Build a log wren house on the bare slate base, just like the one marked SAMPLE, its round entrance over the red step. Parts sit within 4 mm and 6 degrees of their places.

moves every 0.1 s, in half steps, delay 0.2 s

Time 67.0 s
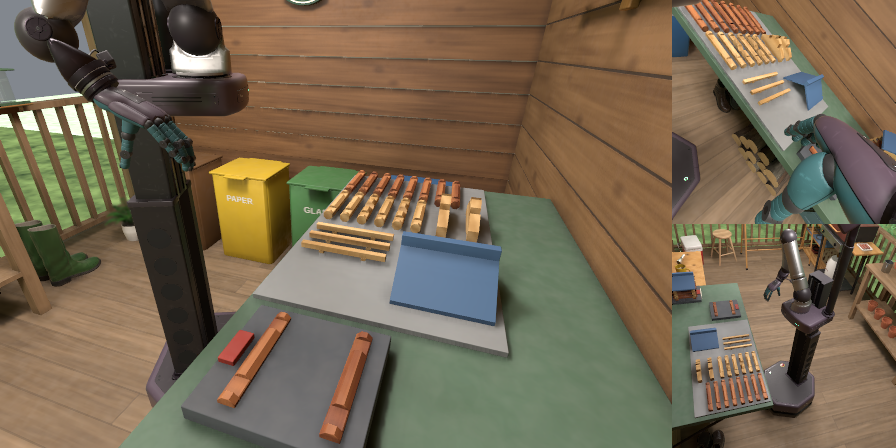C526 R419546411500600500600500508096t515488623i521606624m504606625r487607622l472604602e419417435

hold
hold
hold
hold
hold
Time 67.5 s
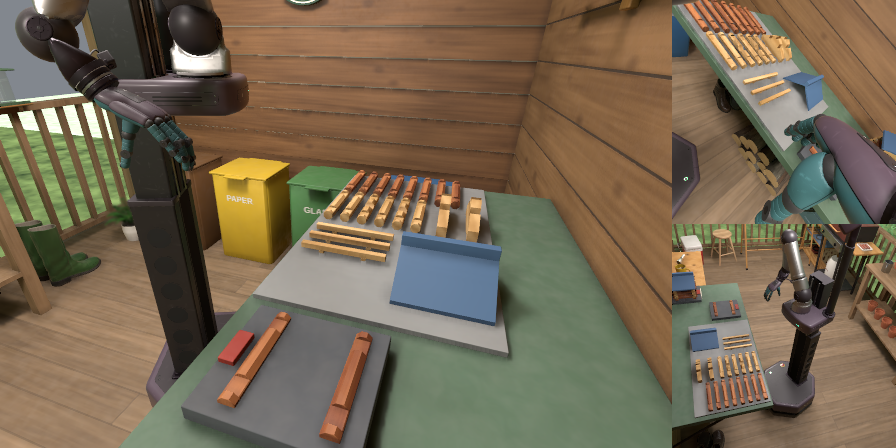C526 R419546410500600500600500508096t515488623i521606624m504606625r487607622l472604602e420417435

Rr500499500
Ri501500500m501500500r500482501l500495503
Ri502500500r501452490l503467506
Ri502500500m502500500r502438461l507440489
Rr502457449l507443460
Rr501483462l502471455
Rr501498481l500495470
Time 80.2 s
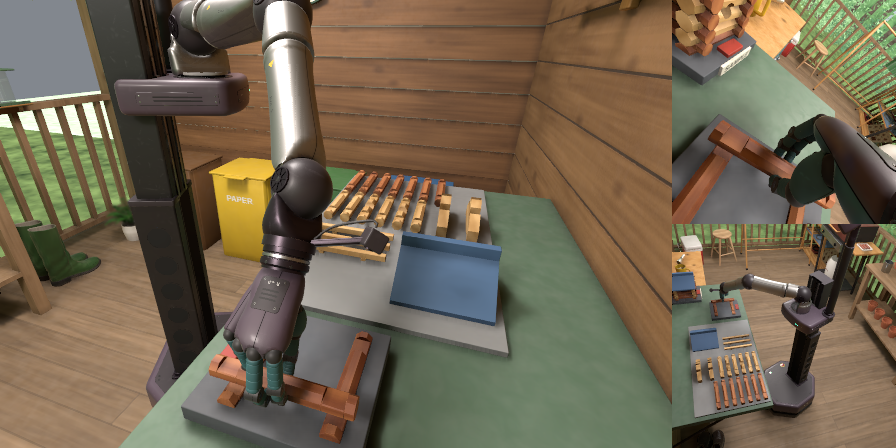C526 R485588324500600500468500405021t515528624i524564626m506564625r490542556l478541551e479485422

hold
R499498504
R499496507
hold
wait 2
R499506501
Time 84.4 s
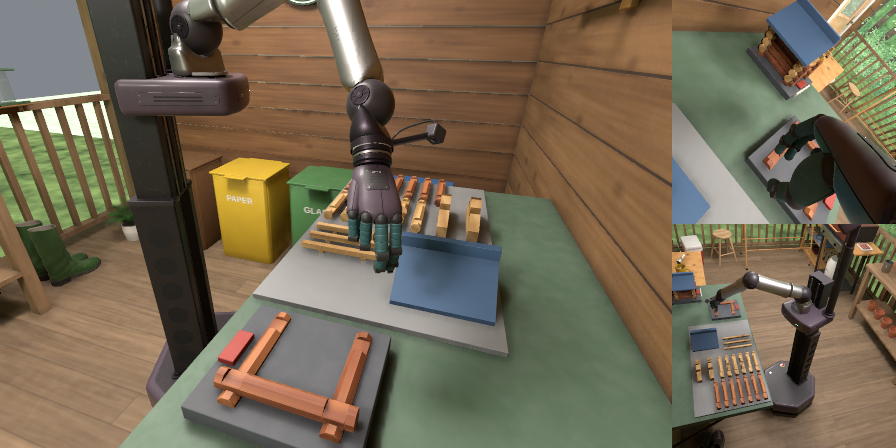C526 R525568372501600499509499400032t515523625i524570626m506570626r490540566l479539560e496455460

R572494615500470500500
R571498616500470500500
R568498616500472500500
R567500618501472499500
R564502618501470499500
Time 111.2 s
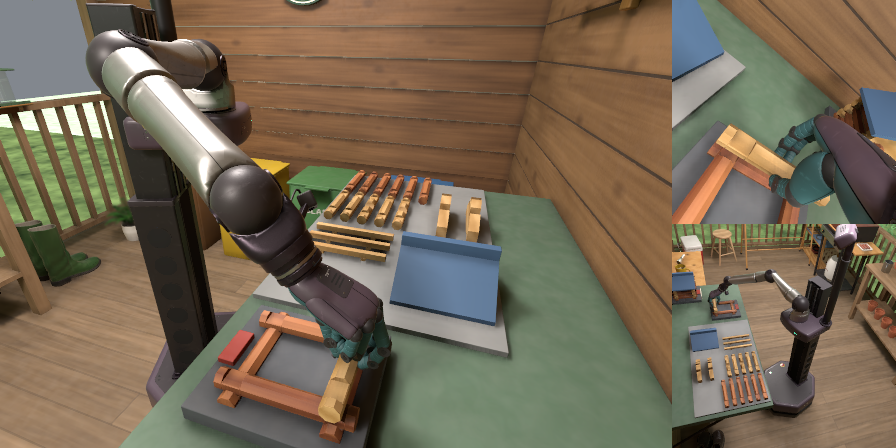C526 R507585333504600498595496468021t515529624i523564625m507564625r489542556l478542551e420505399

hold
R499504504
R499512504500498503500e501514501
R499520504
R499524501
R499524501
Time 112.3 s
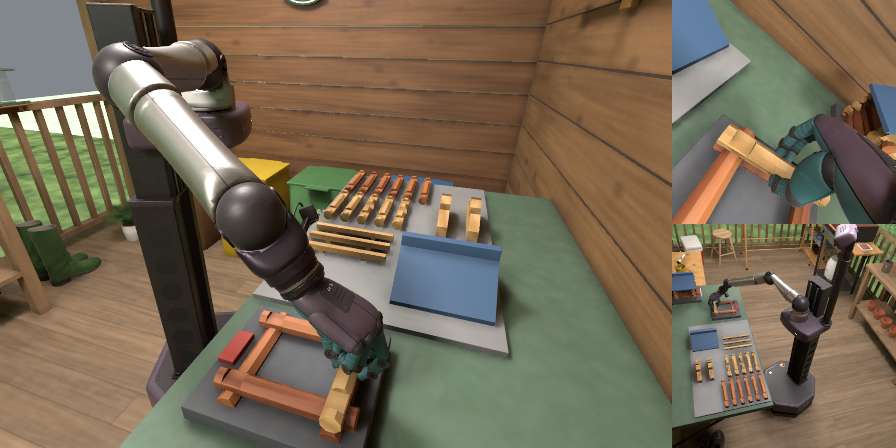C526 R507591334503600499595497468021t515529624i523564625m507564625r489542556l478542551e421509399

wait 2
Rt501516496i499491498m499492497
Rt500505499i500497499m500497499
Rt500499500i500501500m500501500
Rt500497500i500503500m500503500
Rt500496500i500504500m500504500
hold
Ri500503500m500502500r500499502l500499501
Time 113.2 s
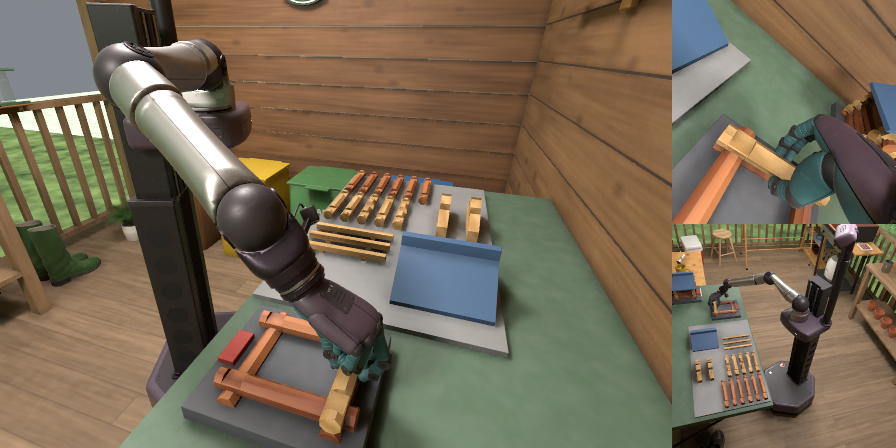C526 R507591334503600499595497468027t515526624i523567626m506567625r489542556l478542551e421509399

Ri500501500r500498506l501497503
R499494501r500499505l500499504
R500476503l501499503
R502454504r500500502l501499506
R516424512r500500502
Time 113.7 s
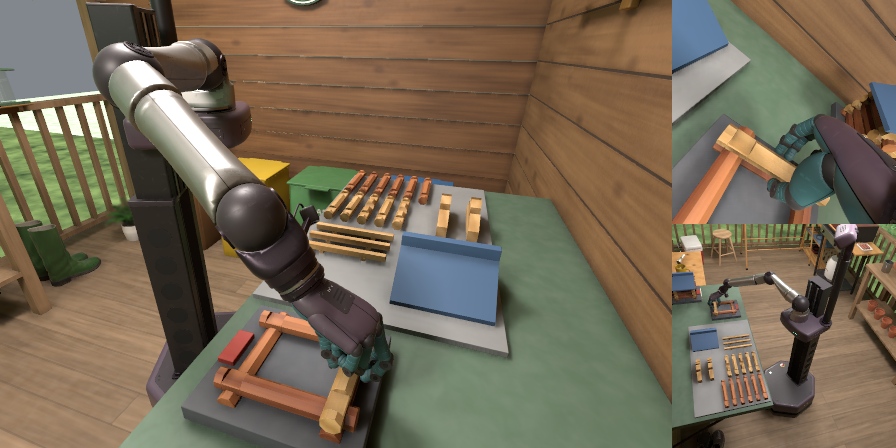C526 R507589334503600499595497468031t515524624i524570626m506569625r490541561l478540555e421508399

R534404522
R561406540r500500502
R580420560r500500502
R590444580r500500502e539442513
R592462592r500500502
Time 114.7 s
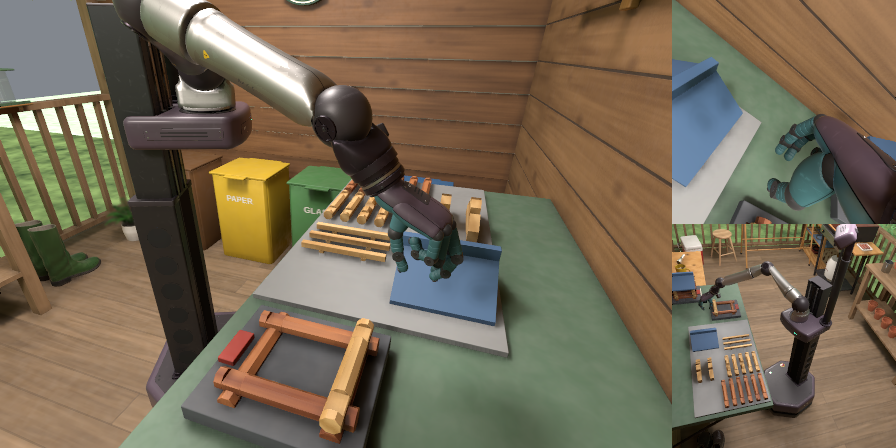C526 R536567362503600499595497468031t515524624i524570626m506569625r490541566l479539559e435481405

R552504629
R545506630
R539508634
R532510635
R525512637
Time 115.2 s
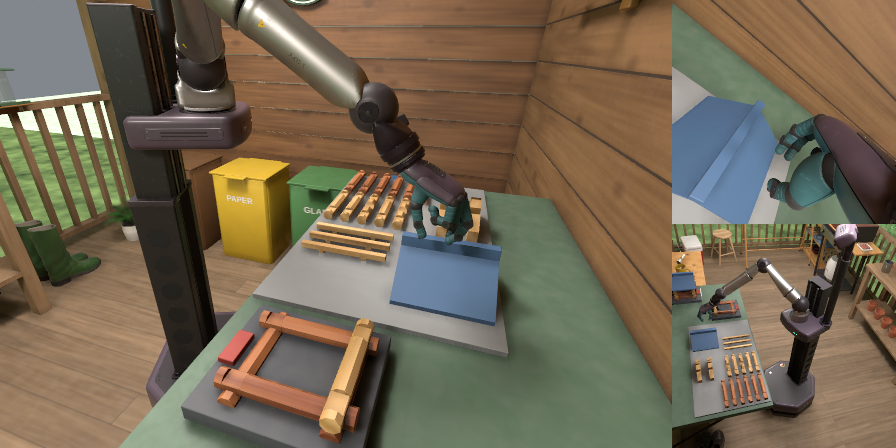C526 R549569393504600499595496468031t515524624i524570626m506569625r490541566l479539559e451465417

R518512636
R511514635
R504514637
R498516638
R493518635
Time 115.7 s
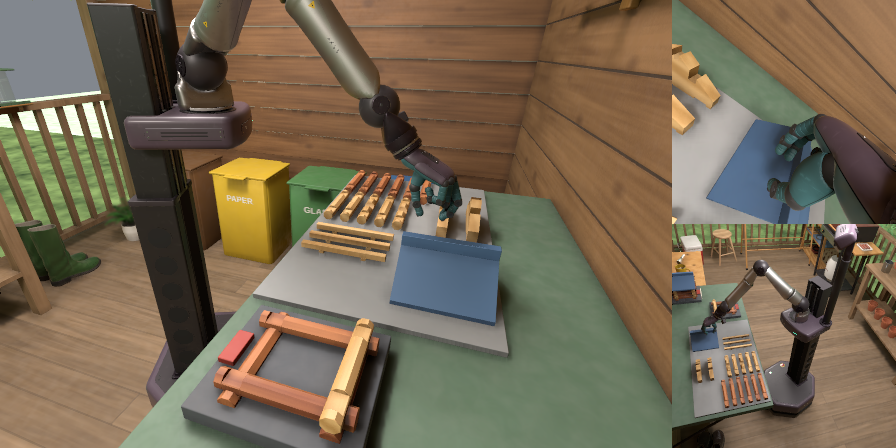C526 R552573423504600499595496468031t515524624i524570626m506569625r490541566l479539559e472452444

R487520635
R480522634e546498656
R474524632e534504655
R465528630e523512649
R460532627e514516641
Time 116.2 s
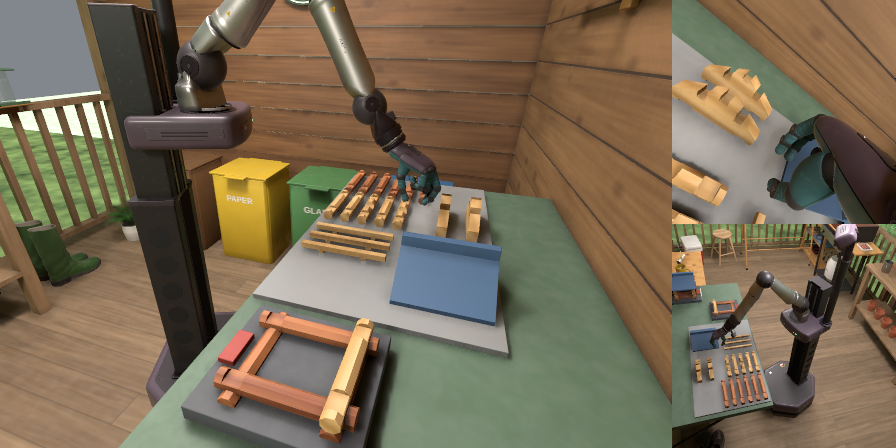C526 R550577450504600499595496468031t515524624i524570626m506569625r490541566l479539559e484449478

R454536622
R451540609
R457542585
R468538557
R482526529
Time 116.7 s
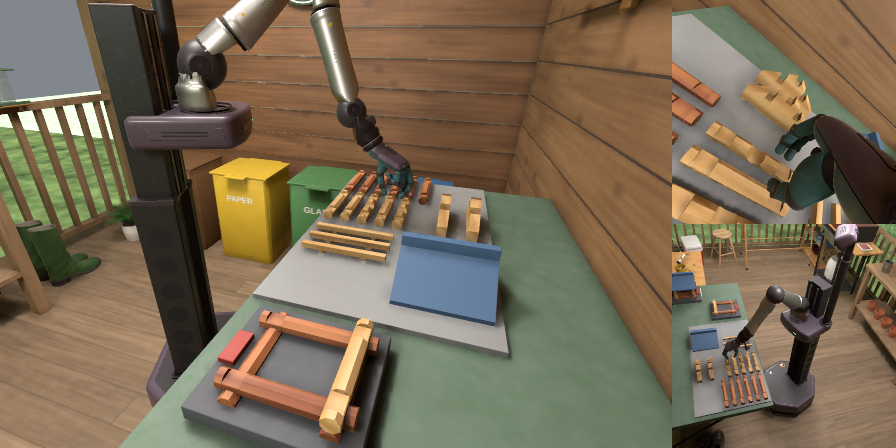C526 R540585475504600499595496468031t515524624i524570626m506569625r490541566l479539559e486454506

R491514510500500500500
hold
hold
hold
hold
hold
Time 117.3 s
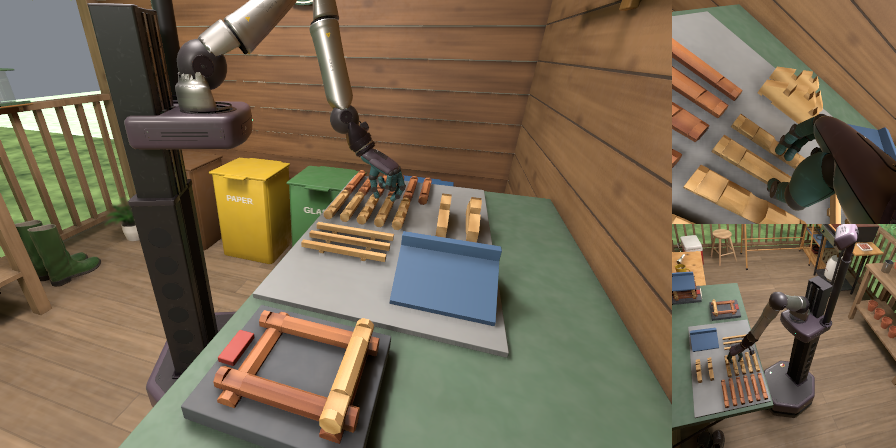C526 R538589479504600498595496468031t515524624i524570626m506569625r490541566l479539559e487457510

R497500497
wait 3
R500510497
R500524497
R501536499
R501540499
R501536499
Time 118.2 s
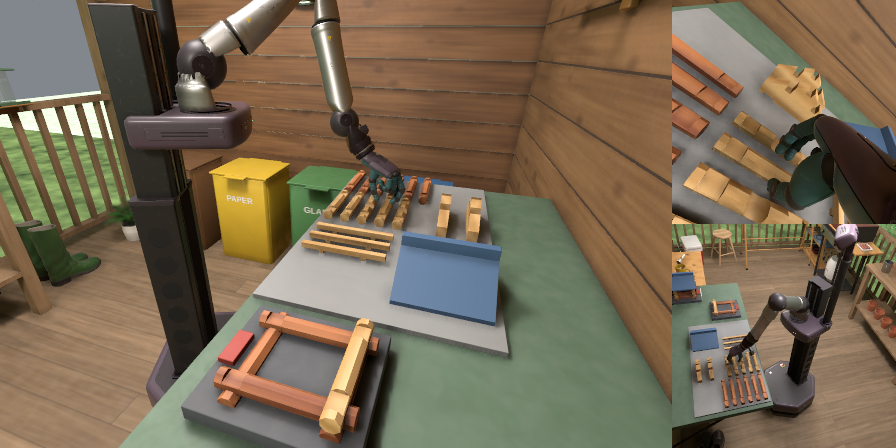C526 R538594479504600498595496468031t515524624i524570626m506569625r490541566l479539559e489460510

R500530497
R499518499
hold
R499500499
Rm500501500
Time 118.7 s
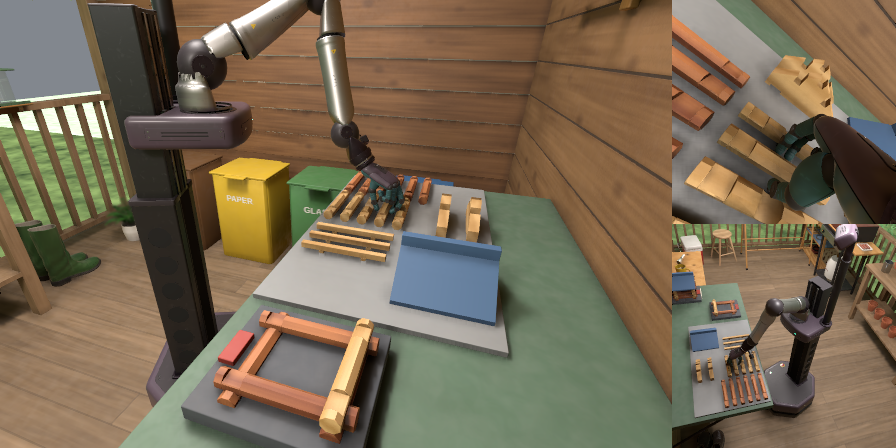C526 R539599479504600498595496468031t515524624i524570626m506569625r490541566l479539559e492466511

hold
Rt500505500i500494500m500495500
Rm500495500
Rt500505500i500494500m500495500
Rt499500500i500499500
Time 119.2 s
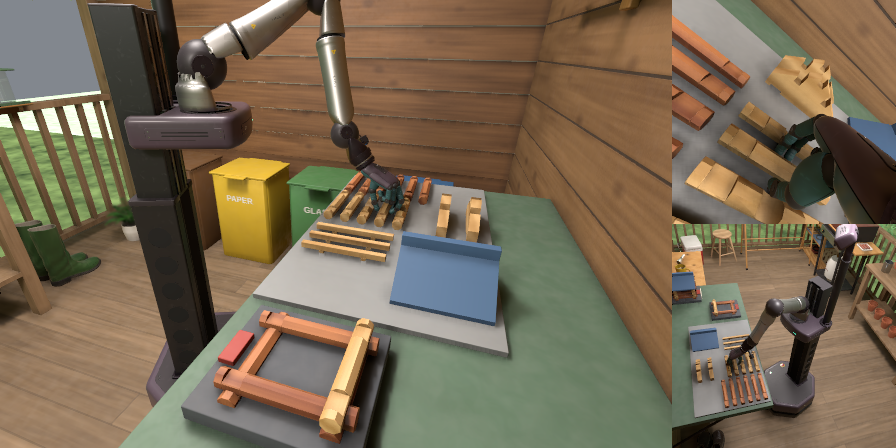C526 R539599479504600498595496468024t515527625i524565626m506566625r490541566l479539559e492466511

Rt500508498i499495499m500497499r500500499
Rt501516495i499491497m500493497r500500497l501501498
R497496497t502523493i499488496m499491496l501500497
R494480489t502521493m499491496r500500497l501500497
R487462478t503521493m499490496r500500497l501500497
R476446449
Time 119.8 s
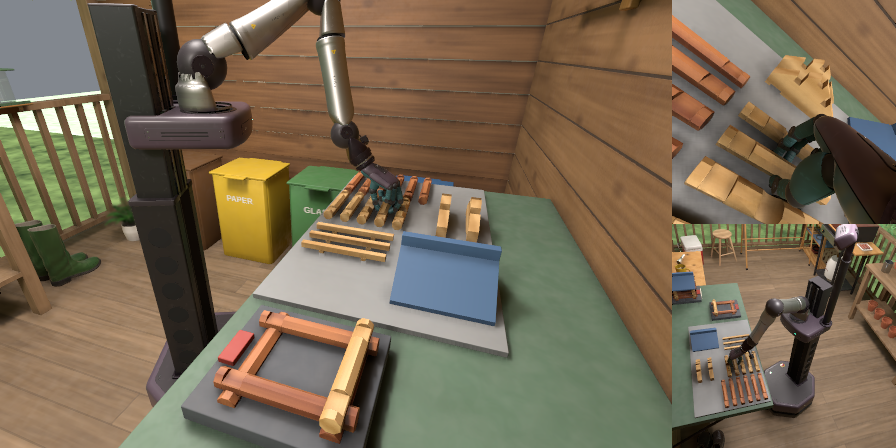C526 R539598479504600498595496468021t515528624i524564626m506565625r490541563l479539557e492465511

R461442420r500500497l500500498
R451446398i498488496l500500498
R443456386r500501497l500500498
R442464382e479464391
R439470379r500501498l500501498e478472392
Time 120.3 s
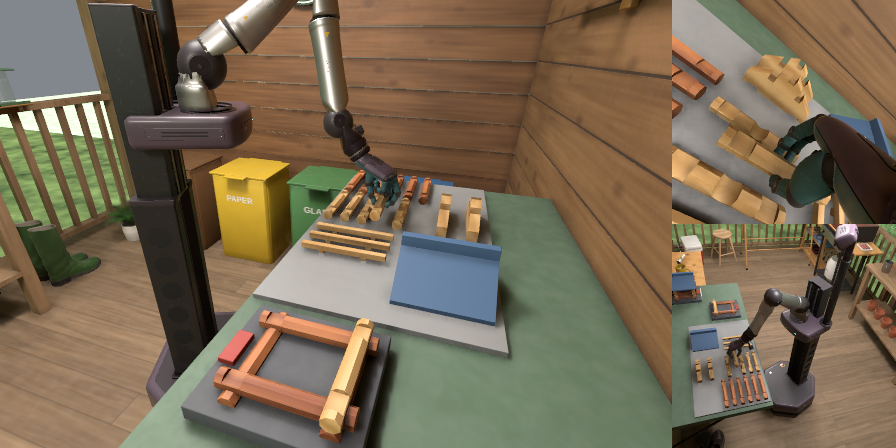C526 R532587464504600498595496468021t515529624i524564626m506565625r490540559l479539554e488453494

R440474378e474478394
R439478376
R439482376r500501499l500501499
R439484376
R439486376
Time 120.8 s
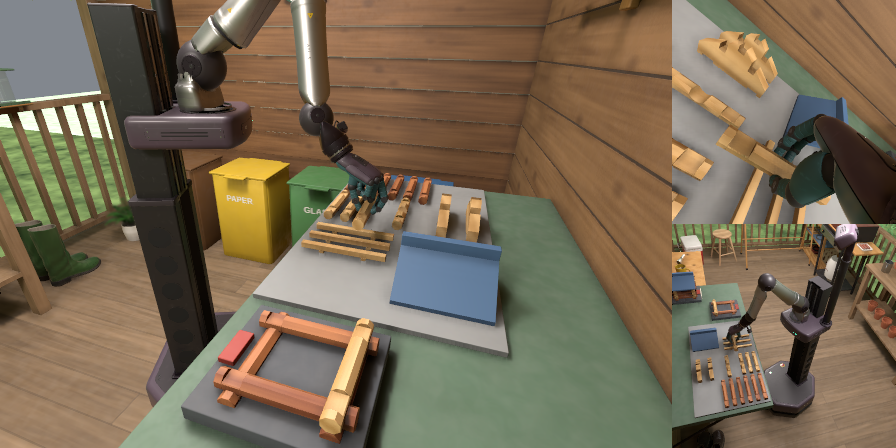C526 R519581437504600498595496468021t515529624i524564626m506565625r490541557l478540551e482448470

R439486376e462504413
R437490378e465510419
R437492378e468514424
R439494376e470520425
R439494376e472526429
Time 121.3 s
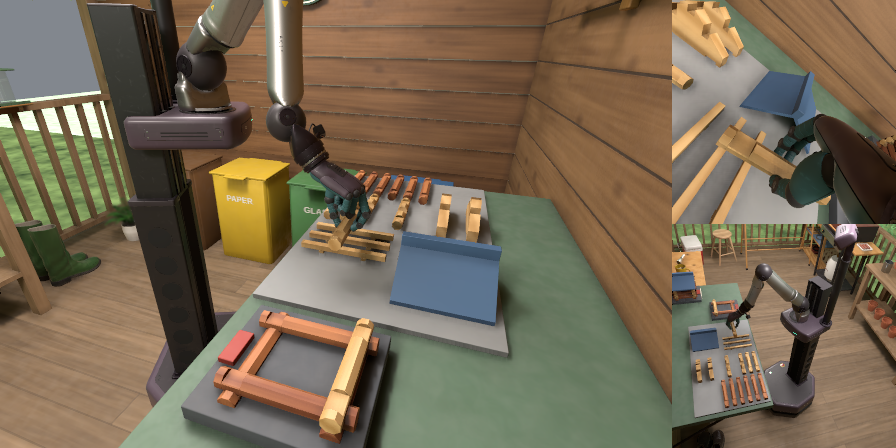C526 R504579407504600499595496468021t515529624i524564626m506565625r490542556l478541551e473449451

R437496378
R437498378
R437500378
R437504378
R439506379
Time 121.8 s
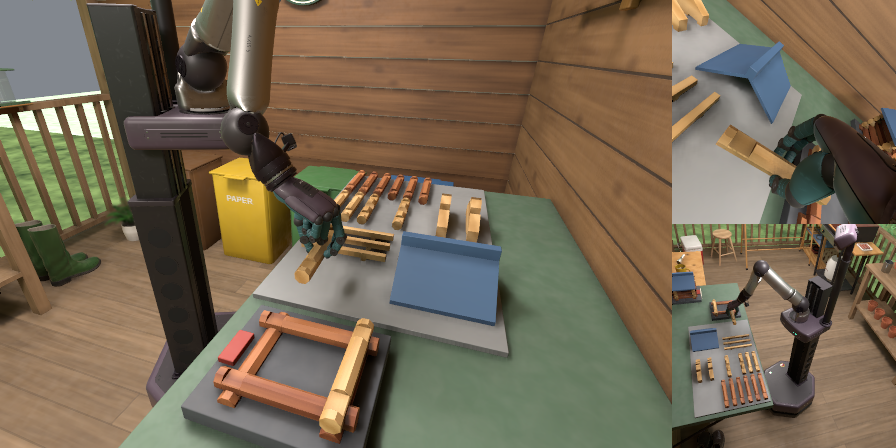C526 R492578382504600499595496468021t515529624i524564626m506565625r490542556l478541551e468456435

R439510379499500499500
R440514383
R442520390
R456526413
R469530441
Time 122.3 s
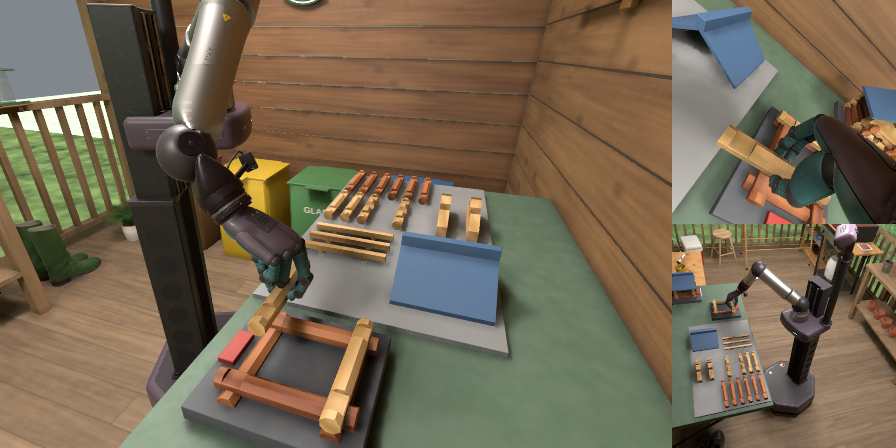C526 R478581353504600499595496468021t515529624i524564625m506565625r490542556l478541551e461469420

R484522470
R492510488
hold
R499498501
hold
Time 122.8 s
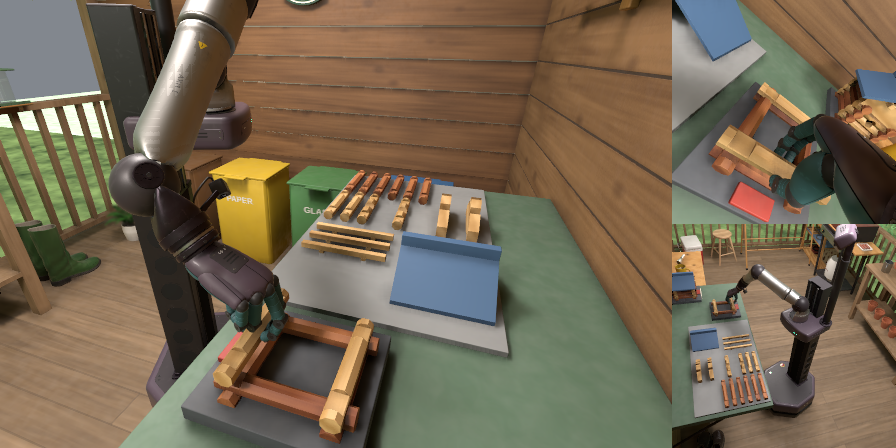C526 R474586345504600499595496468021t515529624i524564625m506565625r490542556l478541551e458477415

hold
hold
hold
R499496504
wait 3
R499506501501502501500
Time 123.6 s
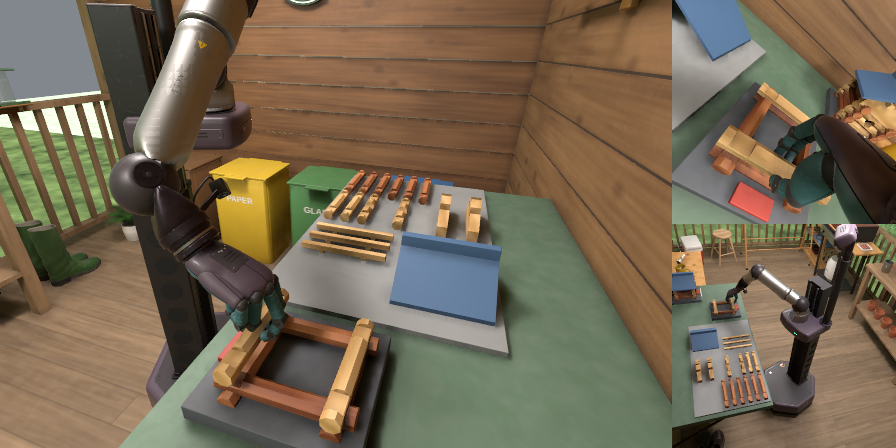C526 R474585345504600498595495468021t515529624i524564625m506565625r490542556l478541551e458476415

R500512503501504501500
R500520503t504521493r499501499l500501500
R500522503
R499524501
R499520499
hold
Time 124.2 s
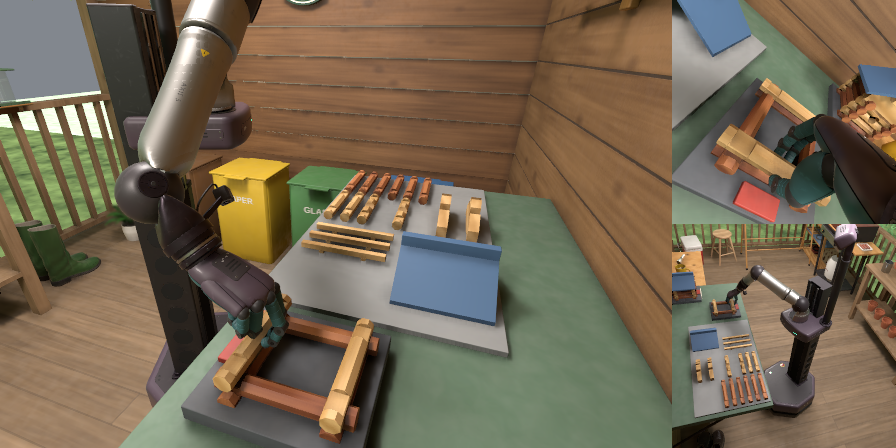C526 R474590345504600499594496467021t516528624i524564626m506564625r489543556l478542551e459479414

R499506501
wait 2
Rt502516495i498490497m500493497
Rt501505499i499497499m500498499
Rt500499500i500501500m500501500
Rt500497500i500503500m500503500
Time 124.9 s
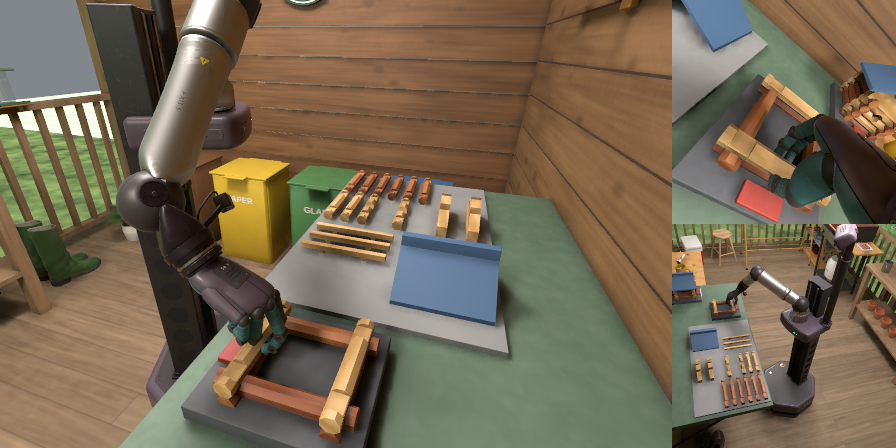C526 R474591345504600499594496467021t516528624i524564625m506564625r489543556l478542551e459480413

Rt500496500i500504500m500504500
hold
Ri500503500r500499502l500499501
Rr501497503l501497503
R499494501r500499505l500499504
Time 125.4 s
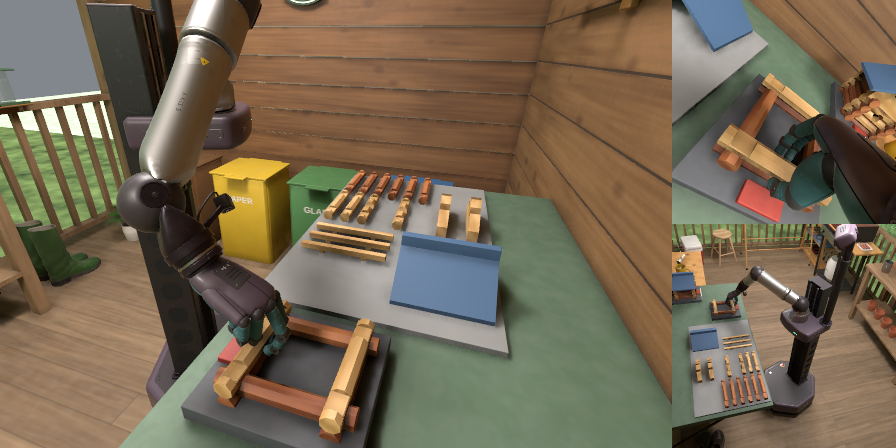C526 R474592345504600499594496467030t515524624i524569626m506569625r489543556l478542551e459480413

R499476501m500501500r500499503l501499503
R502458507r500501505l501499506
R516442527r500499505
R532438555r500499505
R548448585r500500502
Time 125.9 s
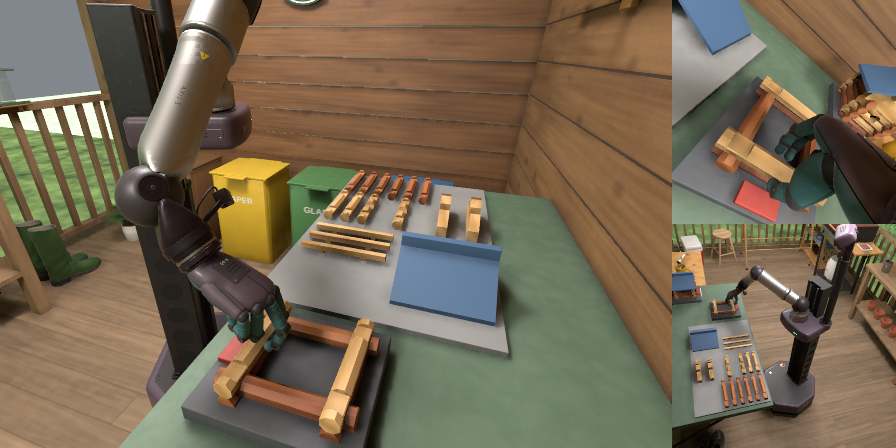C526 R475587345504600499594496467032t515523624i524570626m506570625r490541562l479539557e459476416

R557466604r500500501
R565480614501500501500
R567488618
R568492619
R565496619
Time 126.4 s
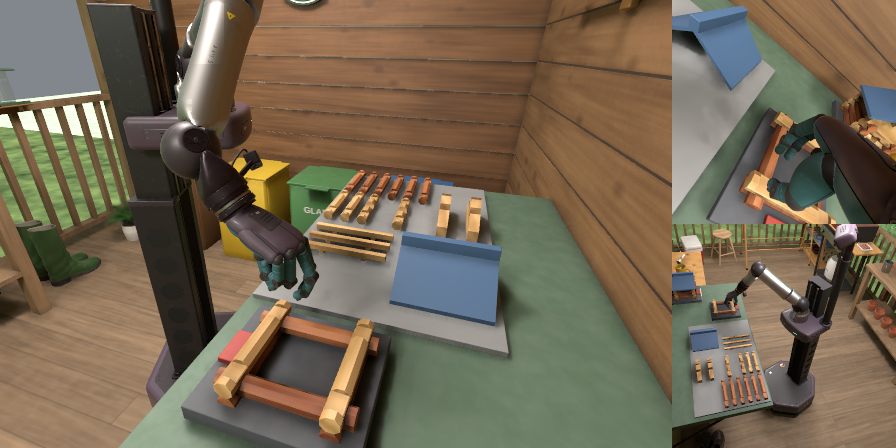C526 R486579365503600499594496466032t515523624i524570626m506570625r490540566l479539559e467461430

R567496618
R567498618
R567498618
R565500619500498503500
R565502619
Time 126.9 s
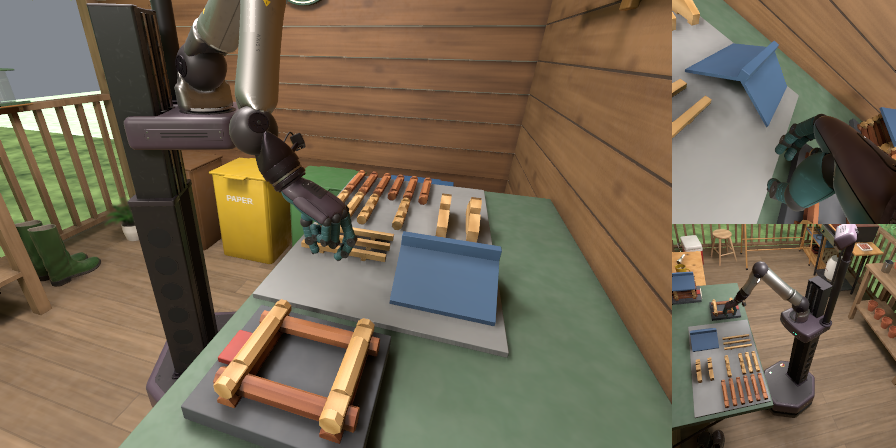C526 R502578391503600499594497466032t515523624i524570626m506570625r490540566l479539559e473452445

R567502618
R567502618
R567502618
R567504618
R565504616
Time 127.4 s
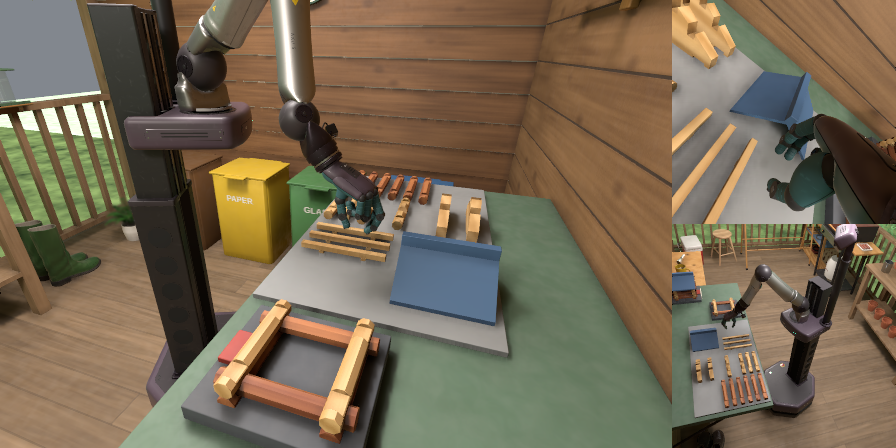C526 R517578417502600499594498467032t515523624i524570626m506570625r490540566l479539559e479448462

R565504616
R565506616
R567506618501500501500
R567508618
R567508618
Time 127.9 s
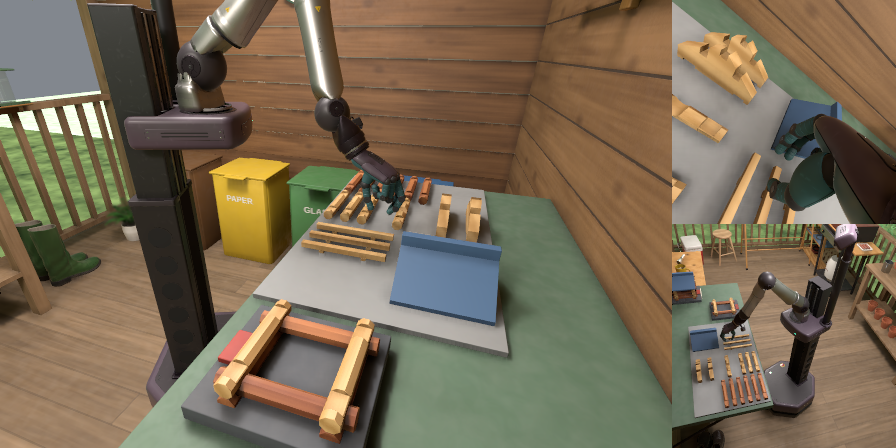C526 R532580442502600499594498467032t515523624i524570626m506570625r490540566l479539559e484449481

R565508616500498500500
R568506616
R566508615
R566508615
R566510615500500500500
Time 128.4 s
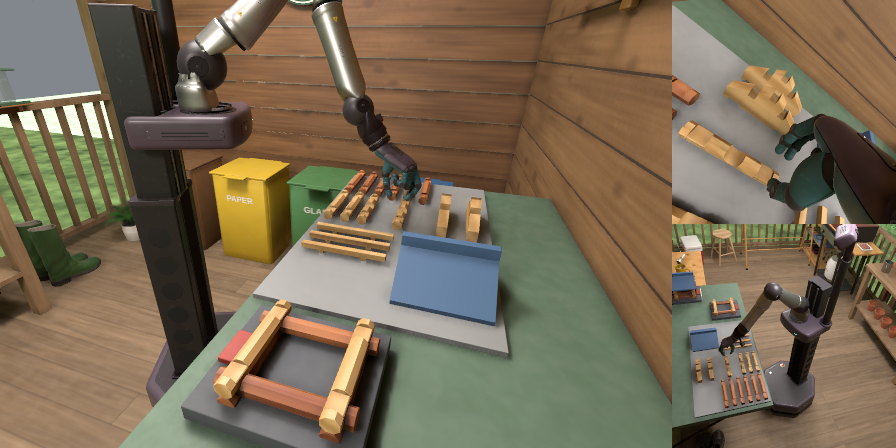C526 R547582468501600500595499468032t515523624i524570626m506570625r490540566l479539559e486454502

R566510615
R566510615
R566512615
R565512614
R565514611500500500500
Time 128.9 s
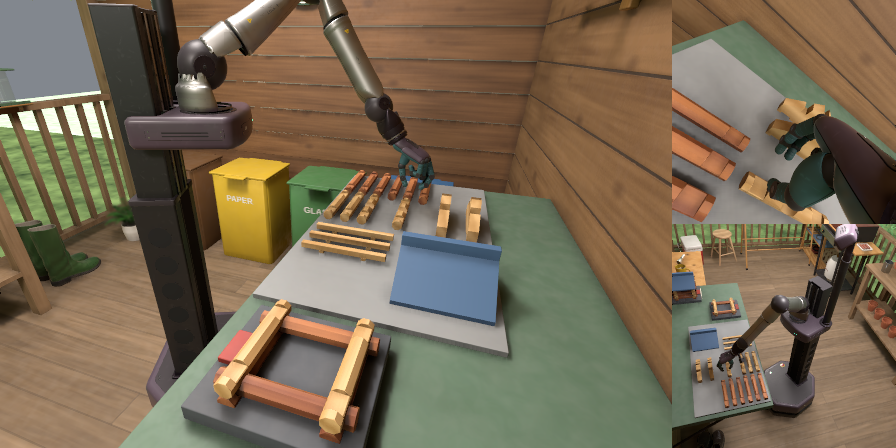C526 R563584494500600500595500468032t515523624i524570626m506570625r490540566l479539559e486463520

R559514606
R549516586
R535514563e510540519
R520510534e509524505
Re506510500
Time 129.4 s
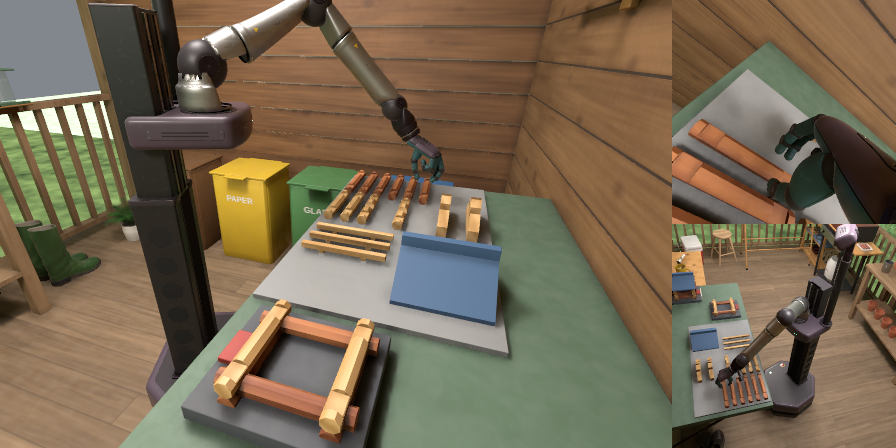C526 R577588518500600499595500468032t516523624i524570626m506570625r490540566l479539559e487474531

hold
hold
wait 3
R498498496
R497498495
hold
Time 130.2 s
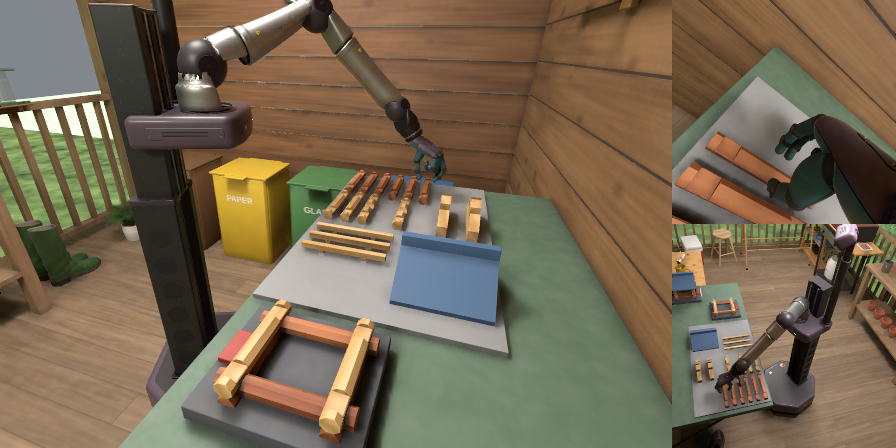C526 R578589520500600499595500468032t516523624i524570626m506570625r490540566l479539559e488475531

hold
hold
R497510497
R498522496
R500536497
R500540497
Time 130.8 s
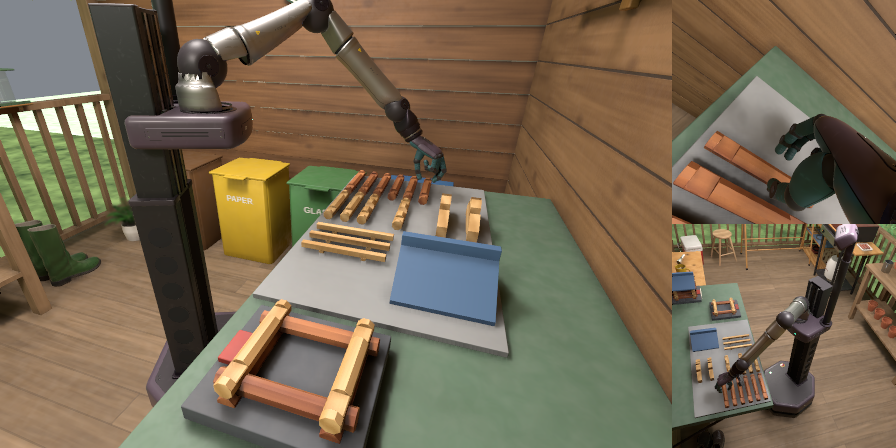C526 R578590520500600499595500468032t516523624i524570626m506570625r490540566l479539559e488476531

R499538499
R497528497
R497516497
hold
hold
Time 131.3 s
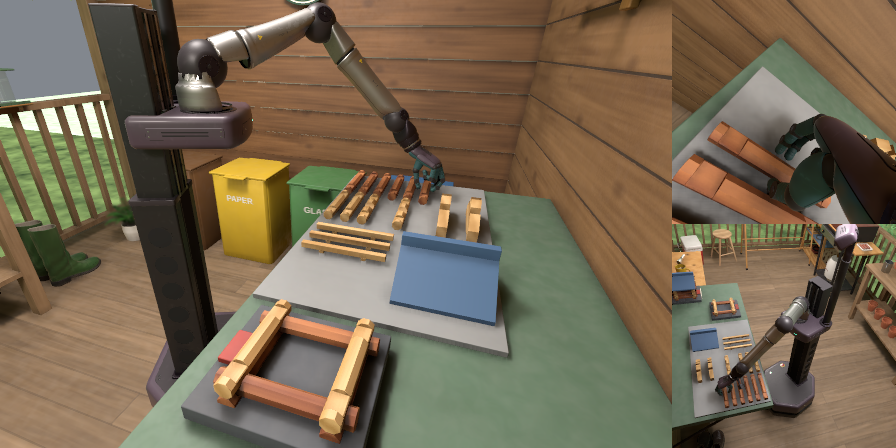C526 R578598519500600499595500468032t516523624i524570626m506570625r490540566l479539559e490482532

hold
R499498499t499504500i500494500m500495500
hold
Rt500504500i500494500
Rt500504500i500496500m500495500
Rt500499500i500499499m500495500
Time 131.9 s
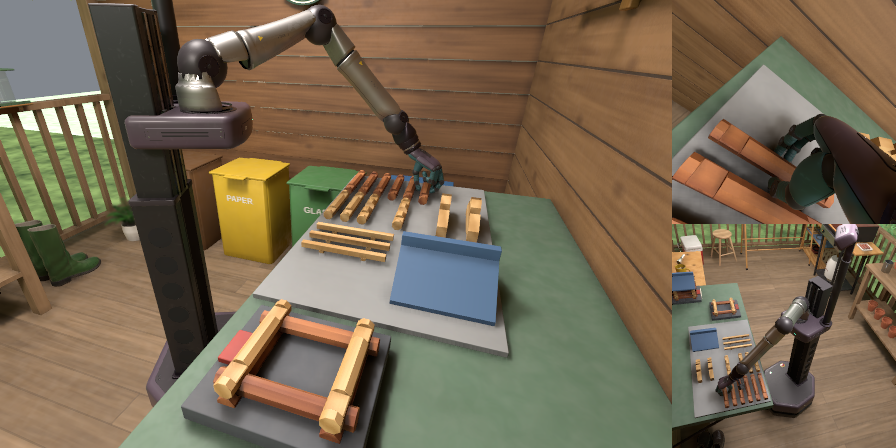C526 R578598519500600499595500468024t515526624i524565626m506566625r490540566l479539559e490483532

Rt500503499i499496499m500499499
Rt501512497i499493498m500496498r500500498l500501498
Rt502522494i498490498m499494497r500500497l501500497
R497496497t502523493i498489496m499492496l501500497
R497478495i498488496m499490496r500500497l501501497
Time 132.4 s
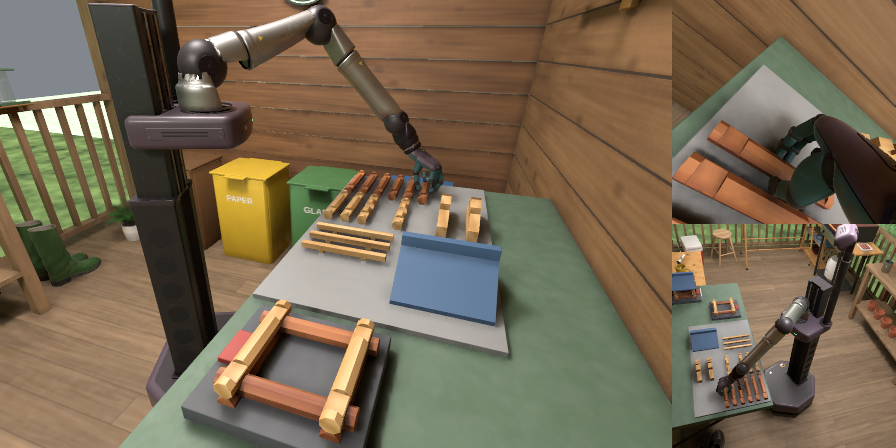C526 R578598519500600499595500468022t515527624i524564626m506564625r490540564l479539558e490483532

R492456485501502501500r500500497l501501497
R482434463501510501500
R469422435500518500500r500500497l500500498
R458422412500528500500
R450430397500532500500r500501497l500500498
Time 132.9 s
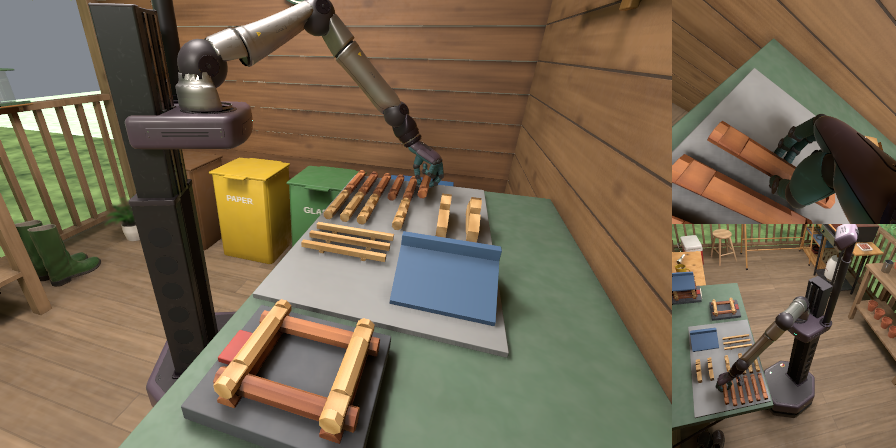C526 R575589514500600500593500463021t514528624i523563625m506564625r490540560l479540554e487474530

R445444387500536500500
R445454382500540500500
R442460379500542500500r500501499l500501499
R441464376500542500500
R441470376499542501500
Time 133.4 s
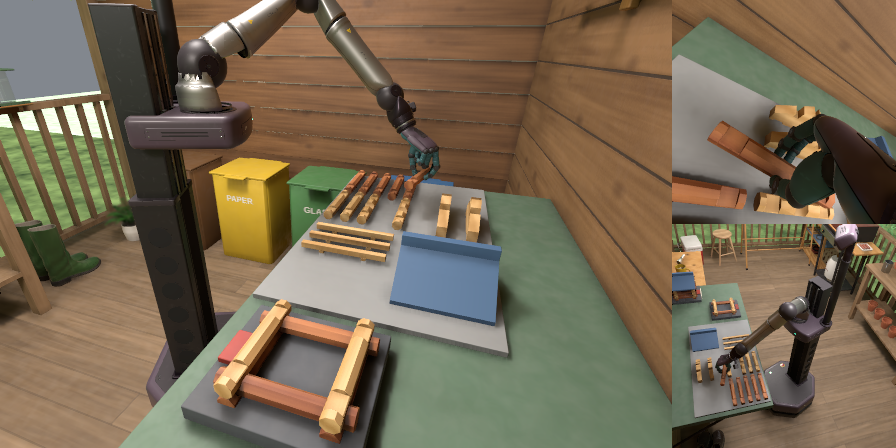C526 R564577490500600500579500439021t514528624i523563625m506564625r490541557l479540552e482462527

R441474376499542501500r499501499l500501500
R440478375499542501500
R440480375500542500500
R440482375500542500500
R439484376500542500500
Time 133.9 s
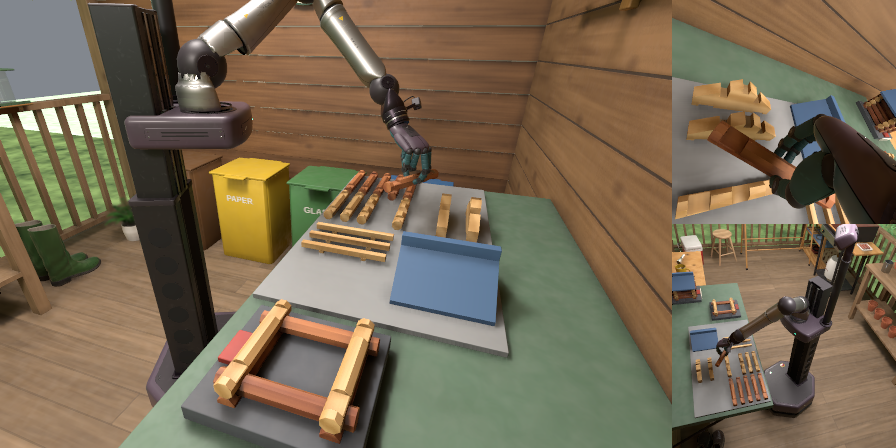C526 R551571463500600500556500417021t514528624i523563625m506564625r490542556l478542551e482458522

R440486375500540500500
R440488375500538500500
R440490375500536500500
R440492375500536500500
R440494375499536501500
